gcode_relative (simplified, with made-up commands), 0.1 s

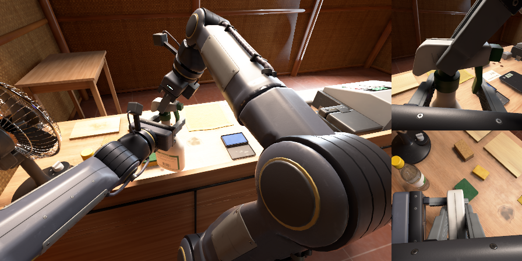R 314 -410 311, 53 7 -85, 14 -99 0, 24. L 306 -421 261, 13 -98 -17, -99 -14 0, 61. Camera 16 -76 580, 40 -67 -63, -86 -51 0

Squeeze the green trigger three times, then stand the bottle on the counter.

T1 G91 G1 X0.0 Y0.0 Z0.0 A0.0 B0.0 C0.0 S0.0
T2 G91 G1 X0.0 Y0.0 Z0.0 A0.0 B0.0 C0.2 S35.3
